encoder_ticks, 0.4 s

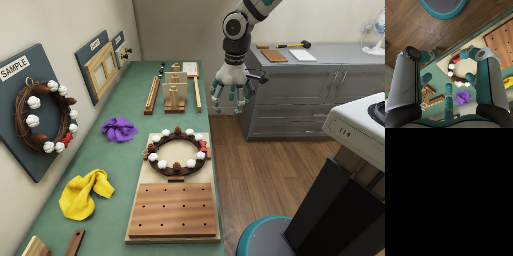R joints 56 16 123 0 41 -33, 302 -353 269, 0 0 -100, 93 -38 0, 80, tips 0 -48 147, 46 -15 147, 28 38 147, -28 39 147, -46 -15 146. Torso joints 864. Base. Camera 657 154 649, -31 -72 -62, -92 40 -1
2681,2226,3450,2047,2517,1667,80,0,-48,147,46,-15,147,28,38,147,-28,39,147,-46,-15,146,864,0,0,2048

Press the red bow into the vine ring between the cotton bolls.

done
